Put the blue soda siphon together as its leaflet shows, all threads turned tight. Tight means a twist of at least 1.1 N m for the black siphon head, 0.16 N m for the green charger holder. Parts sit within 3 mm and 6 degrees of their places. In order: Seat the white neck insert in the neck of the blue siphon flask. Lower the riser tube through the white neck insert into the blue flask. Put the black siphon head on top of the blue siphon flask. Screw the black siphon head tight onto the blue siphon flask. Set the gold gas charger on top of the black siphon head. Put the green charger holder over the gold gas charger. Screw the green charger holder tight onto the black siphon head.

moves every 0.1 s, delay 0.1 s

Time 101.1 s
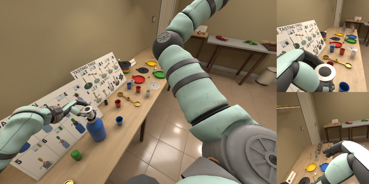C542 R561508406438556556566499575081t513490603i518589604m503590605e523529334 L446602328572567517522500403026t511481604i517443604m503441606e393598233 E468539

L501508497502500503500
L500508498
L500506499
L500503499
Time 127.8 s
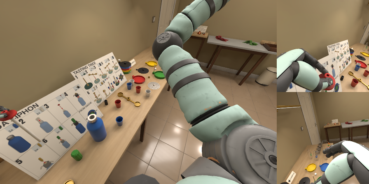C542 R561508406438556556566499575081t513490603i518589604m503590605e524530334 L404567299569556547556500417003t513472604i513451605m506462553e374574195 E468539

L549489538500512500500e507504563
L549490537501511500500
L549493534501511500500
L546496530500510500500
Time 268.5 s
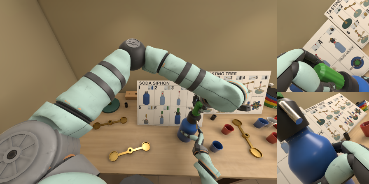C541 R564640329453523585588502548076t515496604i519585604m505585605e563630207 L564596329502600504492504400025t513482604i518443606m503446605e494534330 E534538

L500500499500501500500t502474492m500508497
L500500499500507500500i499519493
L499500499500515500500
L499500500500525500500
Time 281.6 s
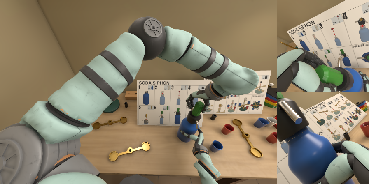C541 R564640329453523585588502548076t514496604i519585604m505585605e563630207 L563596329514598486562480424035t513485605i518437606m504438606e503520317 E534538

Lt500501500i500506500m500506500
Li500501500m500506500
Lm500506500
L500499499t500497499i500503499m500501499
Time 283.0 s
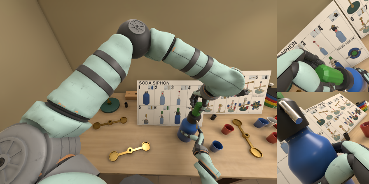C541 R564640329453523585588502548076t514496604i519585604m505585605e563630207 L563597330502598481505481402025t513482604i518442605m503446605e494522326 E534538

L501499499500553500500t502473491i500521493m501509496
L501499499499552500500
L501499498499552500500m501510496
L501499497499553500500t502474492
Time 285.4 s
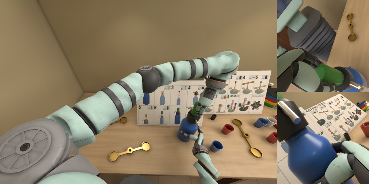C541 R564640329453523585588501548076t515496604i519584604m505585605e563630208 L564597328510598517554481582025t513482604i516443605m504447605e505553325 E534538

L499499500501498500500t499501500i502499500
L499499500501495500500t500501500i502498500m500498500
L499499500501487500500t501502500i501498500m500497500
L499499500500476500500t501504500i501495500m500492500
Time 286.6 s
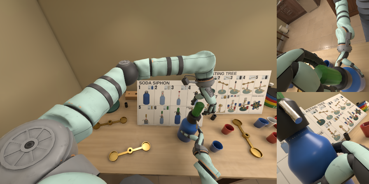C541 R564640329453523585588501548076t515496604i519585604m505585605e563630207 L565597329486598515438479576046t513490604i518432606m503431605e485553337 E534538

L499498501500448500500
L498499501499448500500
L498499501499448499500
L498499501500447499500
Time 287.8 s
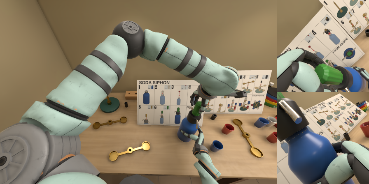C542 R564640329453523585588501548076t515496604i519585604m505585605e563630207 L563596329502598480497480402045t513490604i518432606m503432606e494522326 E534538

L499498497500456500500
L499499497500466500500e522490473
R500501500 L499499498500481500500
hold
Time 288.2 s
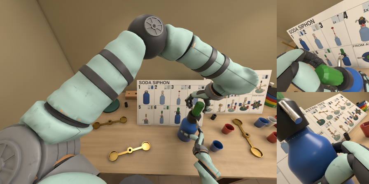C542 R564640329453523585588502548076t515496604i519585604m505585606e563630207 L563597329515598486566480428045t513490604i518432606m503432606e505518314 E534538

hold
L499499501e502499498
hold
hold
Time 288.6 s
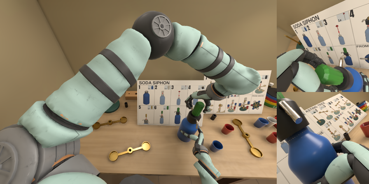C541 R564640329453523585588502548076t515496604i519585604m505585606e563630208 L563597329516598487570480431045t513490604i518432606m503432606e506517313 E534538

hold
hold
Lt500495501i500505500m500506500
hold
Lt500495500i500505499m500506499
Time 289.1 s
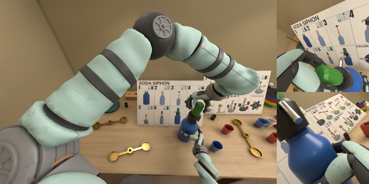C541 R564641329453523585588502548076t515496604i519585604m505585606e563630208 L563597329515598487570480431043t513489604i518433606m503433606e506517313 E534538

Lt500496500i500506500m500506500
Lt500495500i500506500m500505500
Lm500505500
Lt500501500i500501500m500506500
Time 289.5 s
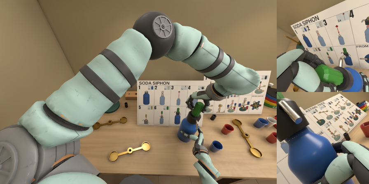C541 R564641329453523585588501548076t515496604i519585604m505585606e563630208 L563597329516598487570480431031t513484605i518440606m503441605e506517313 E534538

Lm500505500
Lm500505500
Lt500492499i499505499m500501499
Lt501483497i499510498m500504498
Lt501480495i499512497m500505497
L500499500500504500500t501479494i500513496m500507497
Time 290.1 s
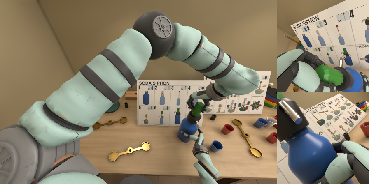C541 R564641329453523585588501548076t515496604i519585604m505585606e563630208 L563597329515598487570480431027t513483605i518442605m503445605e506517313 E534538

L500499500500512500500
L500499501500524500500t501481495
L500499502500536500500i499514496
L500499501500545500500
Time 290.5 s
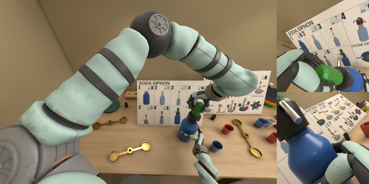C541 R564641329453523585588502548076t515496604i519585604m505585606e563630208 L563597329512598485555481419025t513482604i518442605m503446605e504517315 E534538

L501499501499551500500
L502499501499553499500t502480495
L502499500499554499500t502477493i500516495m501508497
L501499499500555500500t501480495i500515496m501507498
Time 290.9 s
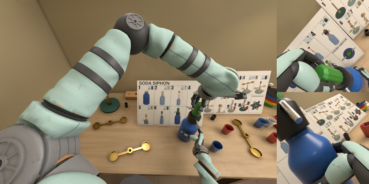C541 R564641329453523585588501548076t515496604i519585604m505585606e563630207 L564597330498598481485481403025t513482604i517442605m503446605e493519325 E534538

L502499498500554500500t502477493i499516495m501508497
L502499498499554500500t502475492i499518494m501509496
L501499498499554500500t502474491i499519494
L501499497499554500500
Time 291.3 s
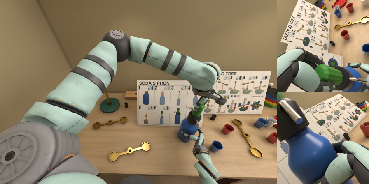C541 R564641329453523585588501548076t514496604i519585604m505585606e563630207 L564597330486598487424481438025t513481604i518441605m503445605e481530336 E534538

L501499496499554501500m501510496
L500499496500555501500
L500499496500555501500
L499500496500555501500t503477493i499517495m501509497
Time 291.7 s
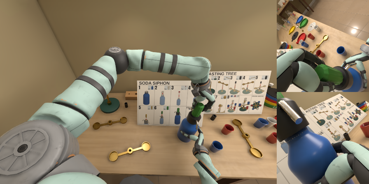C541 R564641329453523585588501548076t514496604i519584604m505584606e563630207 L565597329481598504405481525025t512481604i518441605m503445605e479544339 E534538

L499500496500555501500t503474491i499519494m501510496
L498500496500555501500
L498500497501555501500
L497499497501554501500
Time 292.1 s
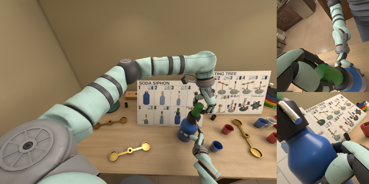C541 R564641329453523585588501548076t514496604i519584604m505584606e563630207 L565597329491598516455481587025t512481604i518442605m503445605e489552335 E534538

L497499498502554501500
L497499498502550500500
L497499499502541501500
L498499500502527501500
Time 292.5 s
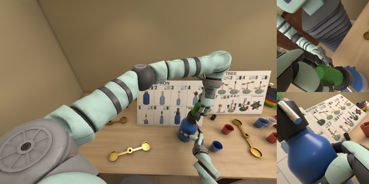C541 R564641329453523585588501548076t514496604i519584604m505584606e563630208 L564597328506598518531481593025t512482604i519442605m503446605e501553327 E534538

L498499500502512501500
Lt505473491
L498499500501500500500
hold
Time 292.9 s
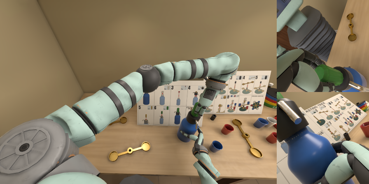C541 R564641329453523585588501548076t514496604i519584604m505584606e563630208 L564597328510598517553480582025t512482604i519442605m503446605e505552325 E534538

L499499500t502486497i499509498m500504499
Lt499500500i500500501m499500500
L499499500501499500500t500501500i500499500m500499500
L499499500501498500500t500501500i500499500m500498500
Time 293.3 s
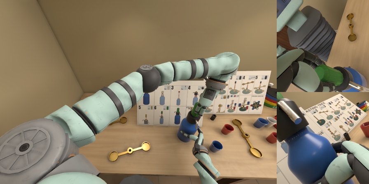C541 R564641329453523585588501548076t514496604i519584604m505584606e563630208 L564597328510598517553480582026t512483605i519442606m503446605e505552325 E534538

L499499500500492500500t501501500i500498500m501497500
L499499500500482499500t501502500i500497500m500497500
L500499500500470499500t502506500i500492500m500490500e487498511
L500498500500459500500t502507499i500492499m500489500
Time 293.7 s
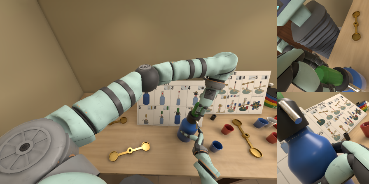C541 R564641329453523585588502548076t514496604i519584604m505584606e563630208 L564597328508598518545480587031t511485605i519440606m503443605e503553326 E534538

L501498501500452500500
L501499502500449499500t500501500i499498500
L501499502499449499500i499499500
L500499502499449499500t500498500
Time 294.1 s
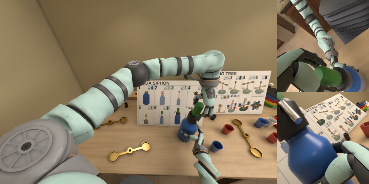C541 R564641329453523585588502548076t514496604i519584604m505584606e563630207 L565597328495598520484479596047t513492604i519432605m503433605e493552333 E534538

L500498502500449500500
L500498501500450500500t500499500e476484509
L500499501499450499500
L499499502499450499500
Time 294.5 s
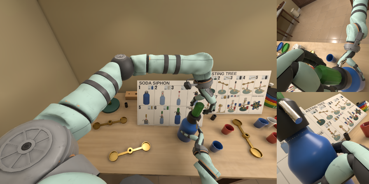C541 R564640329453523585588502548076t515496604i519584604m505584606e564630207 L565597329482598510415479549045t513490604i518432605m503432605e482547338 E534538

L499498501500450499500
L498498500500450500500
L498498500499449500500e508469490
L498499501500449499500
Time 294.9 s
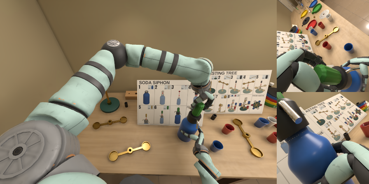C542 R564640329453523585588502548076t514496604i519584604m505585606e564630207 L564597329480598496403480486045t513490604i518432605m503432605e479535338 E534538

L498499500500454499500
L499499500500461500500
L499498500500473500500
L499498499500488500500
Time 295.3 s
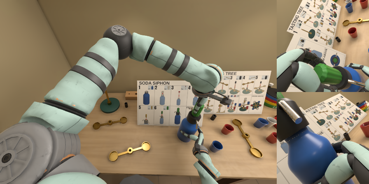C541 R564641329453523585588502548076t514496604i519584604m505584606e563630208 L564597330489598484437481425045t513490604i518432605m503432605e485525332 E534538

hold
hold
L500499500500500500500t500497500i500503500m500503500
Lt500495500i500505500m500505500
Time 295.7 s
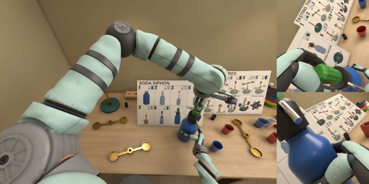C541 R564641329453523585588501548076t515496604i519584604m505584606e563630208 L564597330492598482451481415045t513490604i518432605m503432605e487523331 E534538

Lt500495500i500505500m500505500
Lt500496500i500505500m500505500
Lt500496500i500505500m500505500
Lt500496500i500505500m500505500
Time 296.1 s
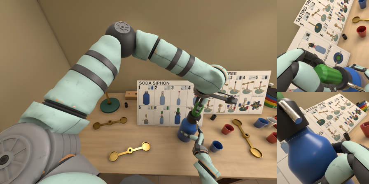C541 R564641329453523585588502548076t514496604i519585604m505585606e563630208 L564597330492598482451481415035t513485604i518437605m503437605e487523331 E534538

Lt500496500i500499500m500505500
Lt500496500i500499500m500505500
Lt500501500m500503500
Lt501488497i500510498m500504498
Lt502478493i499516496m500507497
Lt502479494
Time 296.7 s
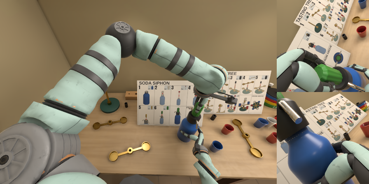C541 R564641329453523585588502548076t514496604i519585604m505585606e563630207 L564597330492598482451481415027t513481604i518440605m503443605e487523331 E534538

L499499499500501500500t502477493i499516496m501508497
L499499499500508500500
L500499499500518500500t502475492i500518495m501509497
L501499499500530500500
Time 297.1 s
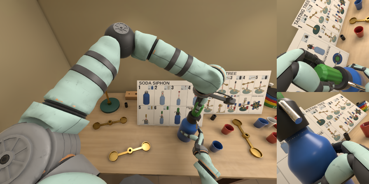C541 R564641329453523585588502548076t514496604i519584604m505584606e563630208 L564597330490598484443481420026t513480604i517440605m503443605e486524331 E534538

L501499499500541501500t502474491m501510497
L501499498499549501500t503472490i499520494m501511496
L501499498499553500500t503471488i499521493
L500499498500555500500t504468486i499523492m500513495
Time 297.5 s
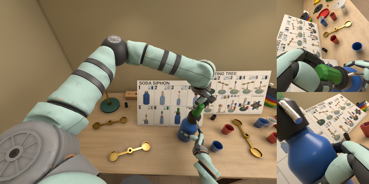C541 R564641329453523585588501548076t514496604i519584604m505584606e563630207 L564597330481598493406480471026t513480604i518440605m504443605e480533337 E534538

L500499498500555500500
L500499497500555500500
L500499497501555501500
L499499497501555501500
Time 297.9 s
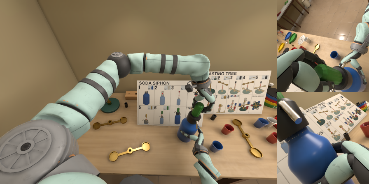C541 R564640329453523585588501548076t514496604i519584604m505585606e563630207 L565597330483598509416481550025t512479604i519440605m503443605e480546339 E534538

L499499497501556501500
L499499497501555500500
L498499497501553500500
L498499498502546501500e528496482
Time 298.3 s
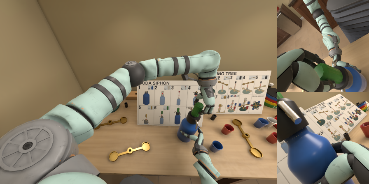C541 R564640329453523585588501548076t514495604i519584604m505584606e563630207 L565597329496598518481481596024t516479604i519440605m502446605e492553333 E534538

L498499498502535501500t499468486m502508496
L498499499502520501500
Lt494468486i498524491m501505497
L498499501501502501500
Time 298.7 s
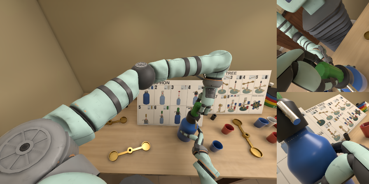C541 R563640329454523586588501547076t514495604i519584604m505584606e562630208 L565597328504598519523481596022t523479604i518440605m503448604e501552328 E534538

Rt501552492i498476501 Lt491468487
L498499500t490468487
Lt496476491i501519494m501504498
L498499500502504501500t497491498i501506499m501501499
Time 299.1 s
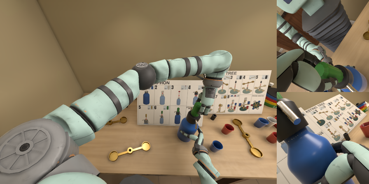C541 R563640329454523586588501547076t514495604i519584604m505584606e562630207 L565597329504598518524481595022t522479604i515440605m502448604e501552328 E534538

L498499500502507501500t501500500i500499500m500499500
L498499500501499500500t499502500i500499500m500498500
L499499500501488500500t499502500i500498500m500497500
L499499500501483501500t499501499i500498500m500497500
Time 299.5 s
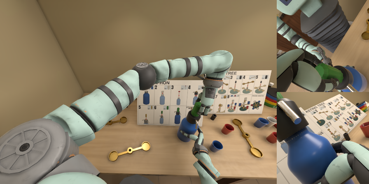C541 R564640329453523586588501548076t514495604i519584604m505584606e562630207 L565597329504598519524481595027t522482604i515438605m502446604e501552327 E534538

L498499500501482501500t499504499i500495500m500492500
L499498500501488500500t495510500i501489500m500484501
Lt491511500i502491500m501484501
Lt493506501i502495500m501491501
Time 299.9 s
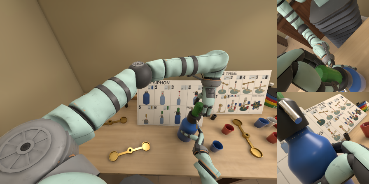C542 R564640329453523585588501548076t515496604i519585604m505584606e563630207 L565597329500598520504480598043t519488604i516431605m502435605e499552330 E534538

Li502501500m501498500
Rt499540497i499481502m499481499 Lt498499500i501502500m501501500
R500500499t499514501i500494501m500493500 Lt499499500
R500499499t500499500i500501500m500501500
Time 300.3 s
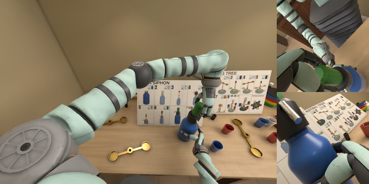C541 R564640329453523585588501548077t515496604i519585604m505585606e563630207 L565597329500598520504480598050t514492604i518430605m503430605e498552330 E534538

Rt500499500
R500498500t500498500i500500501m500500501 L499499499
Rt500498500i500501500m500501500
Rt500495499i500505499m500505498
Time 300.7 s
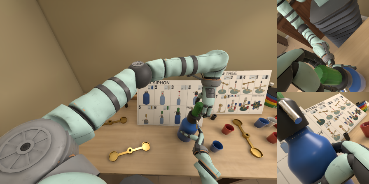C542 R564640329453523585588502548081t514492603i519588603m505587606e563630207 L565597329500598520504480598049t513492604i518430605m503430605e498552330 E534538

Rt499491496i499509497m499511494
Rt499486493i499513494m499516491
Rt498486491i499511493m499516490
Rt498491494m499509494
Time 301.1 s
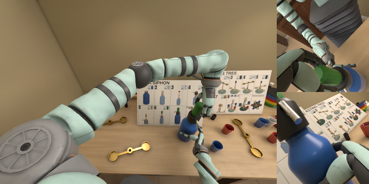C542 R564640329453523585588502548081t514480599i518599599m504600599e563630207 L565597328500598520504480598049t513492604i518430605m503430605e498552330 E534538

R501498497t500497497m499503498 L499496499
R503498493i500501499m500498501 L499492499
R507496484 L499484499
R513495474m500498501 L499474498
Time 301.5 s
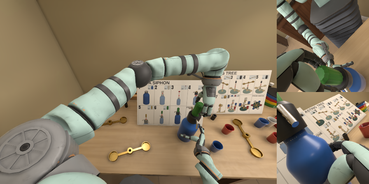C542 R565640327453523585588502548081t513475595i518603596m504605596e564630206 L565595328500598520504480598049t513492604i518430605m503430605e498551329 E534538

R515493463500501500500 L493474488e494491503
R512491451499502499500e514494455 L483483473e482499511
R502490445497502499500e506494449 L476497462
R490491444496502499500e490494448 L473512455
